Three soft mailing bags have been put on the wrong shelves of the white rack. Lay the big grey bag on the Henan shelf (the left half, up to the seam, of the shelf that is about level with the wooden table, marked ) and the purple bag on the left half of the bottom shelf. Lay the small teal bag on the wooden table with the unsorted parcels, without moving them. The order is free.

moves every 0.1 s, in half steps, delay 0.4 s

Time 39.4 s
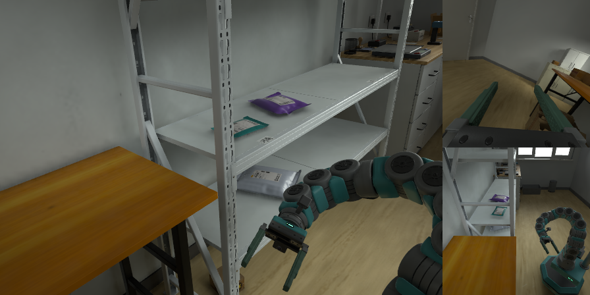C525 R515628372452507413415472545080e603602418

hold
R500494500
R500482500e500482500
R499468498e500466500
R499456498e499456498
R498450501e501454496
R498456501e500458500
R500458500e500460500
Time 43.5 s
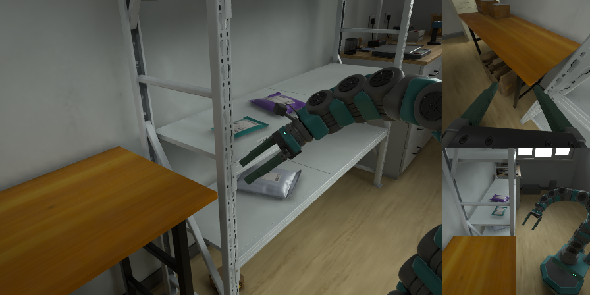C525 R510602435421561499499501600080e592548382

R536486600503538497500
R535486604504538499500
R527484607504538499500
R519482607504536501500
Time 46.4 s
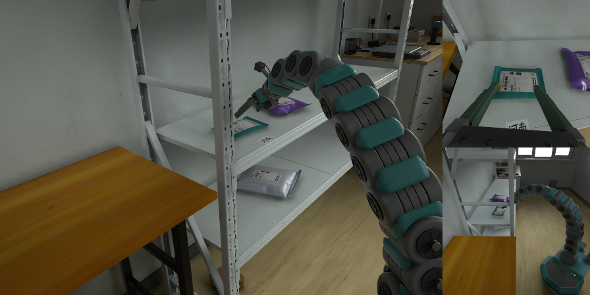C525 R516597520456565563582500557080e560556418

R495530505
R497528505e489514505
R498518501
hold
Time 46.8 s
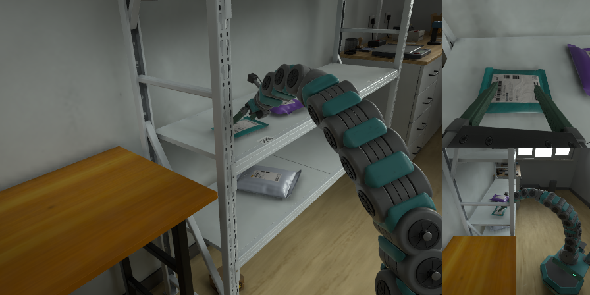C525 R513607527457565563583500556080e558560423

hold
hold
hold
R499504498498500499494
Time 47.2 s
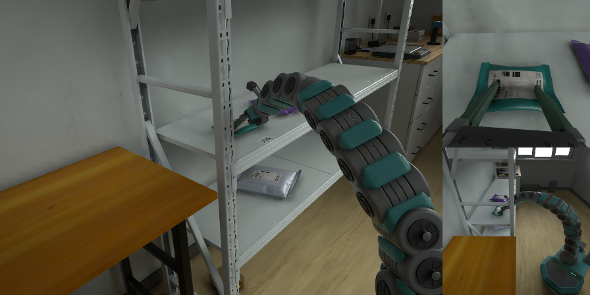C525 R512611528457564564583500556080e556562423

hold
R501504498498500501494
R501506498498500501494
R499506498499500498494
R499504496499500498494
R499506496498500501494
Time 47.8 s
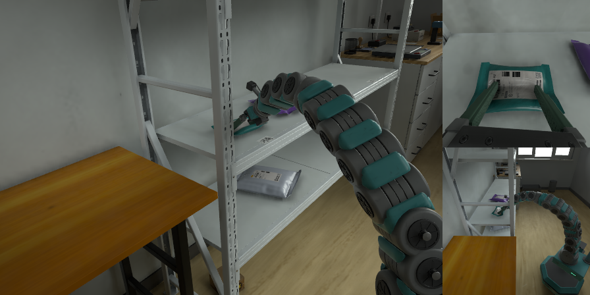C525 R513611528458564564583500555075e557562424

R499506498498500501494
R499506498498500499494
R499506498498500499494
R499506498498498501494
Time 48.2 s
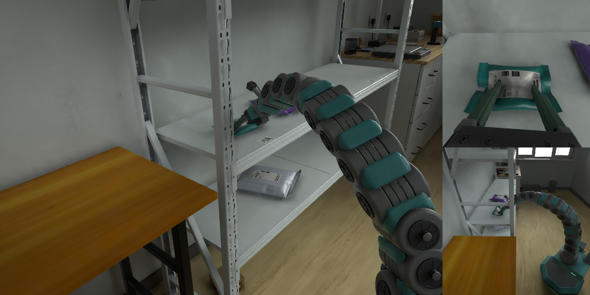C525 R513611528458564565583499555063e556562423

R498506499498498501494
R498506499498500499494
R499506498498500499494
R499506498498500501494
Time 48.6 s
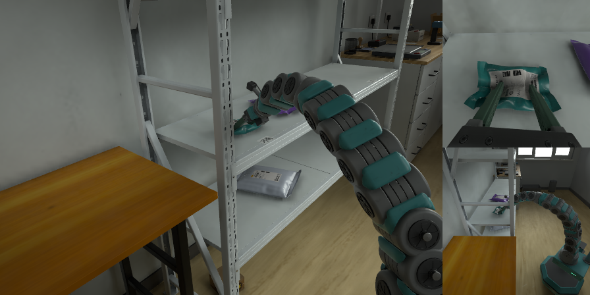C525 R513611528458564564583500555052e557561423

R498506499498500501494
R498506499498500501494
R499506498498500499494
R499506498498500499494
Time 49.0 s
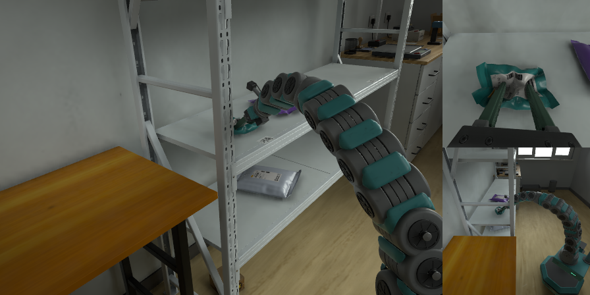C525 R513611528458564564583499556042e557562423

hold
R499506498498500501494
hold
R499506498498498499494
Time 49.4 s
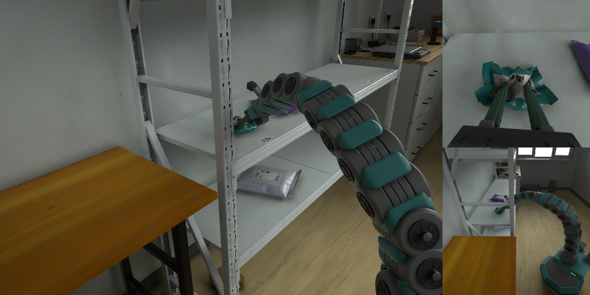C525 R513611528458564564583499555031e556562423

hold
R500508500499500498494
hold
R499508498498500501494
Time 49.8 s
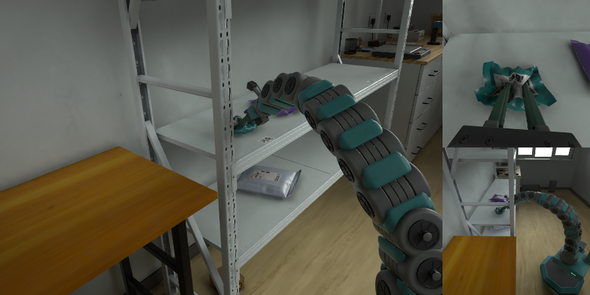C525 R513610528457564564583500555023e557561424

hold
R500508500498500499495
hold
R502508499498500499496
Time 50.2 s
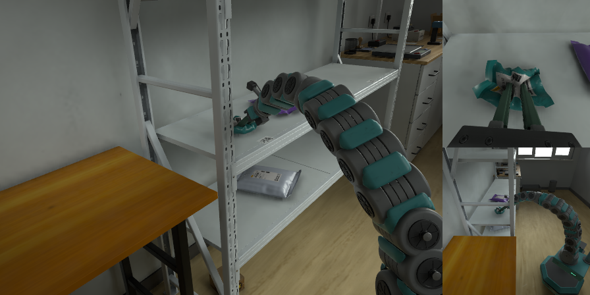C525 R513610528457563564583499556015e557561423

hold
R500508500498500499497
hold
hold
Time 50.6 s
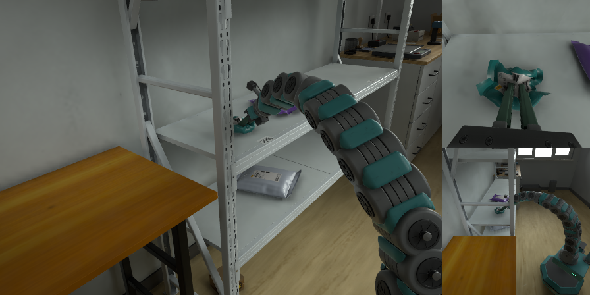C525 R512610528457563564583500556009e557561424

hold
R501506498498500499497
R506492492498500499504
R510476485499500498504
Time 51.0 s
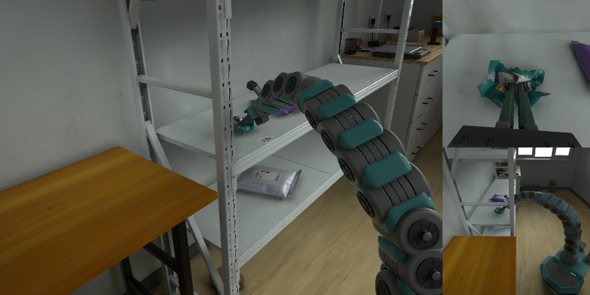C525 R512610528457564564583500556006e557561424

R513458478499500498500
R514448477
R512452482
R508464483
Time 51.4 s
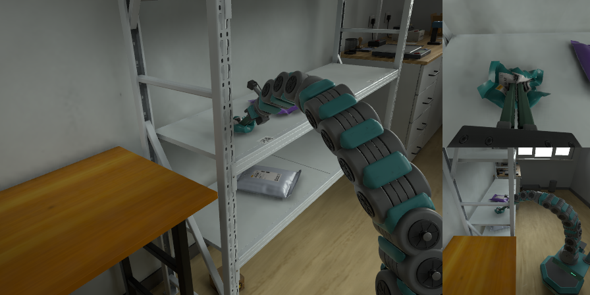C525 R513609527457564564583500556003e558560422

R506478490
hold
hold
R499498498
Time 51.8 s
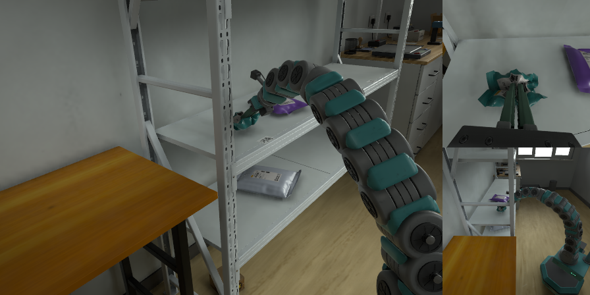C525 R516600523458565564583500556004e560556418

hold
hold
hold
hold
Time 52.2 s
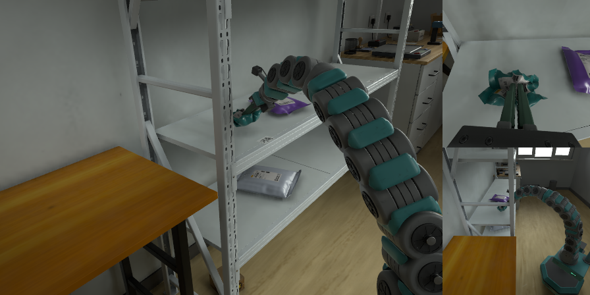C525 R516598522457564564583500556004e560556418

hold
R511494472500496500500
R522490444498494499500
R528486420495490497500
R535490409492488494500
R537484403494488493500e525472427
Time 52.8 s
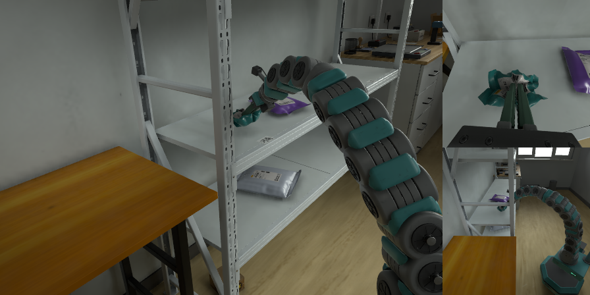C525 R517598520457564563582500557004e561555416

R539488400492488494500e525476427
R539486400492486494500e530478427
R539486400492486494500
R532488398492486494500
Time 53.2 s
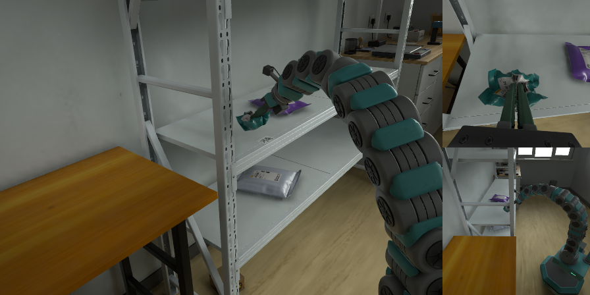C525 R524595501453567558578499563004e567548400

R524486398492488494500
R510486395492488494500
R496488395491488496500
R482488397491490496500
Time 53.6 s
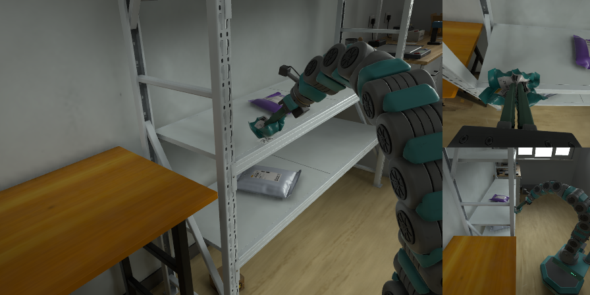C525 R532592479450571550571500571004e574544383

R468492399493492496500
R452492408493492496500e465506433
R441492413491494498500
R431492422492496500500
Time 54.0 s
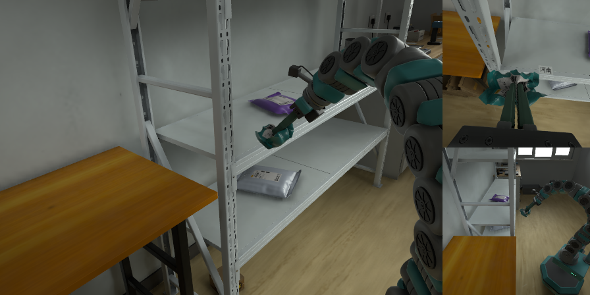C525 R532589455448574543565501576004e575543365

R425492425494496500500
R419498433494496500500
R413500441494496502504
R409504450496496501500
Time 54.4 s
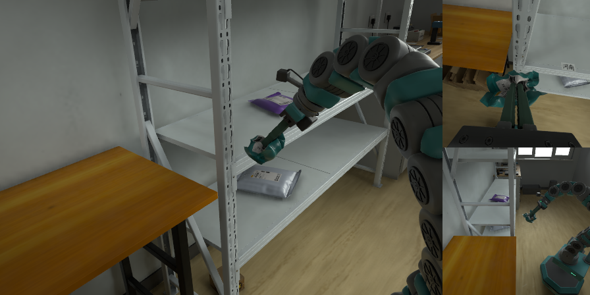C525 R520587436448576538562504578003e567545351

R404510460498496501500
R400514476499496504500
R397518489502494506500e448526508
R397524504504494505500
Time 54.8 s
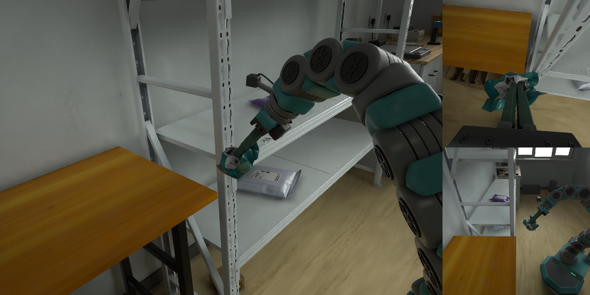C525 R501587422447578535560506580003e557548343

R399528518504494505500
R403532531506494507500
R405532541508494508500
R406534543508494508500
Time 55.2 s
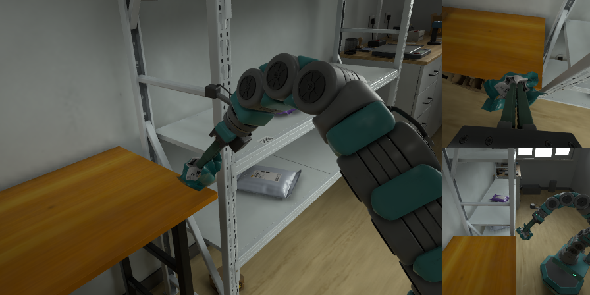C525 R479591418445576534557505582003e546554344

R408534544508494508500
R409536548508494508500
R411538547508494508500
R416538542508494508500
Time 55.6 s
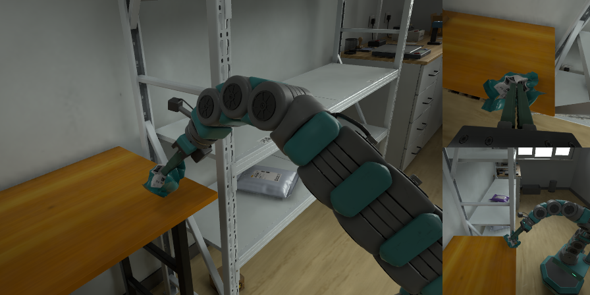C525 R457598426440572535553504584003e536558354

R427544535506494507500e454540544
R444548530505496505500e462538533
R459552524503498503500e470532527
R471550516
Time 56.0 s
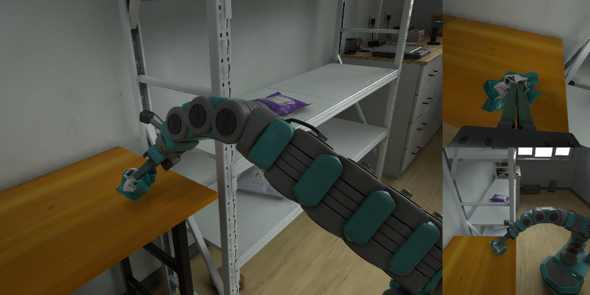C525 R438606436435567536550501587003e525564366

R480544510
R491526505
hold
hold
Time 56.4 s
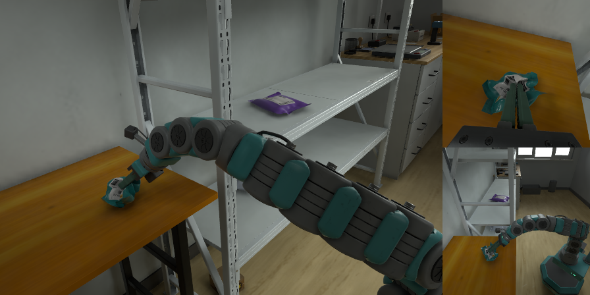C525 R428616441433565537548500588003e518571373

hold
hold
hold
hold
hold
